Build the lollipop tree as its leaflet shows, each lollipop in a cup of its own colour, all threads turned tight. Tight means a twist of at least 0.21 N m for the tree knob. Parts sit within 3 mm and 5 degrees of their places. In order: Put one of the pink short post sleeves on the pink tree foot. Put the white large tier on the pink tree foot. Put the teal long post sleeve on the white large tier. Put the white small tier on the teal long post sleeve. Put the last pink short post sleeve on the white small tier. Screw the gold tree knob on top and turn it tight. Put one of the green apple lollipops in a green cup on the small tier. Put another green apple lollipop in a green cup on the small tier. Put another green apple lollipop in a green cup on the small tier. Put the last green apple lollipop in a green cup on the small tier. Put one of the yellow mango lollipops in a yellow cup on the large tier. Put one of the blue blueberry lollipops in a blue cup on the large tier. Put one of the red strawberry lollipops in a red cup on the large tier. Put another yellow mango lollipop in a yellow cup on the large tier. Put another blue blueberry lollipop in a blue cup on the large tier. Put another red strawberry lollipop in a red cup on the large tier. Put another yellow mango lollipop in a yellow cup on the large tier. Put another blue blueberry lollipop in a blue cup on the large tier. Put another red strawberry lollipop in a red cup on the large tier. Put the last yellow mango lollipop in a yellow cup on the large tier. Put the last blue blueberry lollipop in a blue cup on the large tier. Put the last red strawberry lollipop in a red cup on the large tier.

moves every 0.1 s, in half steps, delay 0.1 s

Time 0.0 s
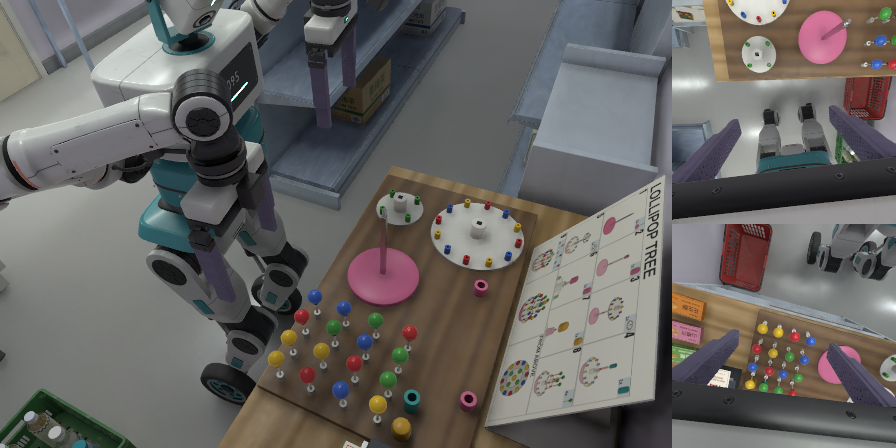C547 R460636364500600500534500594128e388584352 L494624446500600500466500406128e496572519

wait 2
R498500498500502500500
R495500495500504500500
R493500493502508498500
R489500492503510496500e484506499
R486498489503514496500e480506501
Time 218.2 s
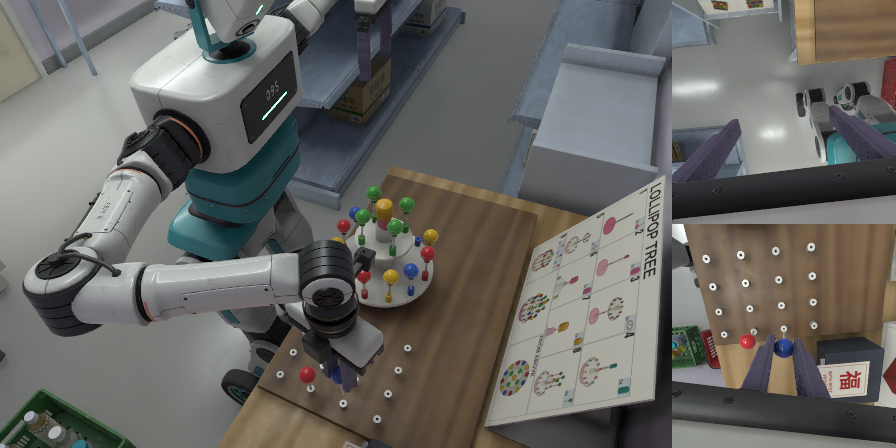C547 R492674334501600501576500435026e417610334 L516642514500600500460500408128e509607582

R548438551500490502500
R560456565500492502500
R567468572500492500500e571462522
R567474572500492498500
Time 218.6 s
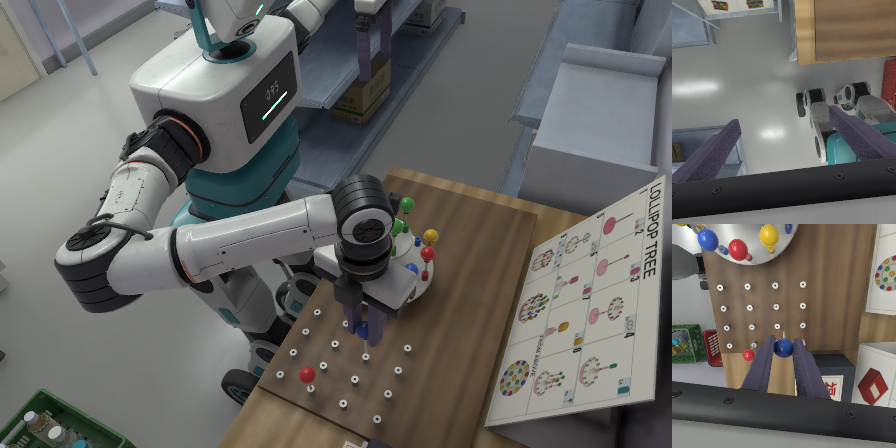C547 R503660345500600500580500440026e429603336 L516642514500600500460500408128e509607582

R567474572500492498500
R566474574500492498500
R566474576500490498500
R564476576500490498500
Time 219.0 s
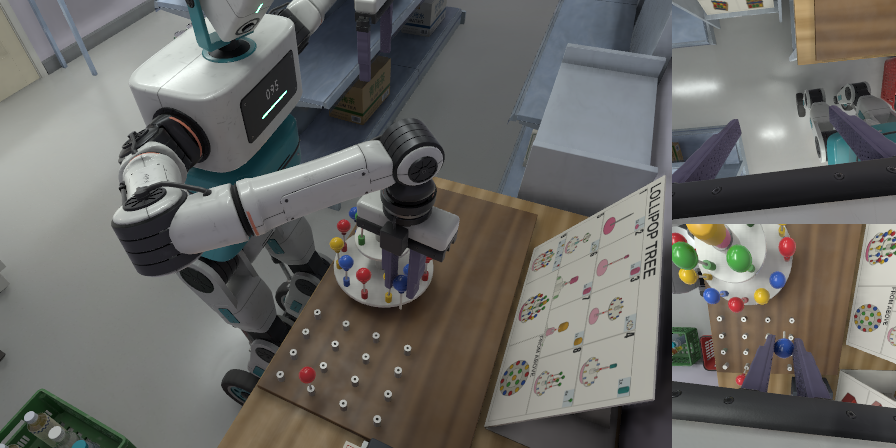C547 R518654361500600500584500445026e445596343 L516642514500600500460500408128e509607582

R562476576500490500500e566478554
R560474577500488500500e565478560
R557472579500488498500e560482561
R553474582500492498500
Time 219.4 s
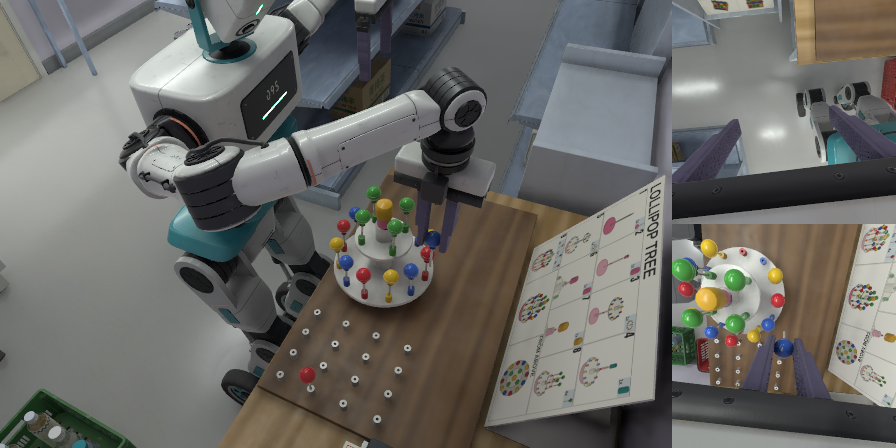C547 R532648379500600500588501453026e461592355 L516642514500600500460500408128e509607582

R546474585500494498500
R538476586500494498500
R513480575
R487488565500496500500
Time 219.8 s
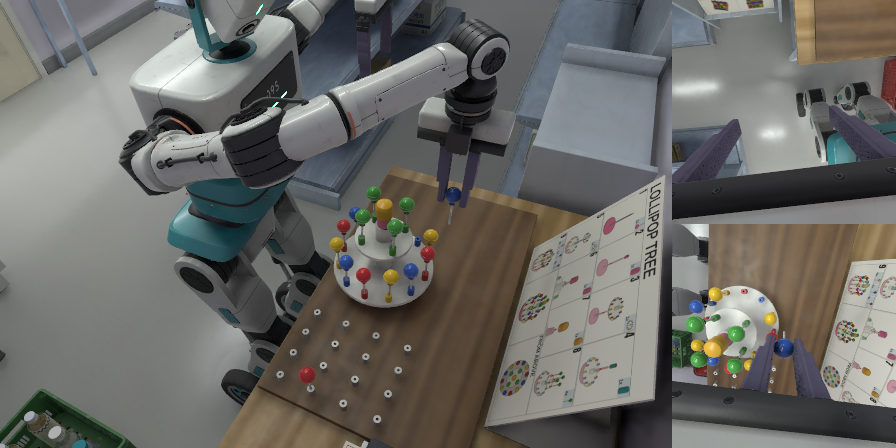C547 R542642397500600501591500458026e473589370 L516642514500600500460500408128e509607582

R461504558500494500500
R448526552500492500500
R459554536502492500500
R476578520502492500500e498522475
